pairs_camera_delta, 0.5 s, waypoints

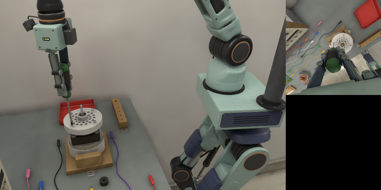R -222 -25 728, 1 87 49, 14 -49 86, 26. Base. Camera 642, 0 -86 -51

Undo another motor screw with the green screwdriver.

position x=+1 y=+3 z=+0 rotation rx=+0.2 ry=-56.2 rz=-32.4 grip=-26 | base forward=+1 left=+0 turn_left=+0.0
